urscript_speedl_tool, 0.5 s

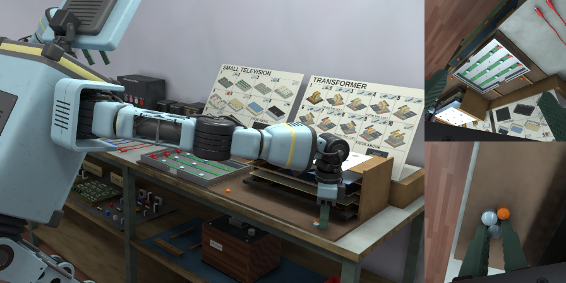R 313 530 1087, 0 100 0, 24 0 97, 16. L -415 179 1669, 44 88 -19, 24 9 97, 110. Base. Camera 1353, 1 28 96, 100 -3 0

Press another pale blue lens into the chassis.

speedl(in_tool([0.074, 0.047, -0.073, 0.00, 0.00, 0.00]), a=5) # right
rq_move(234) # right
speedl(in_tool([0.000, 0.000, 0.000, 0.00, 0.00, 0.00]), a=5) # left
rq_move(0) # left
set_base([0.000, 0.000, 0.000])
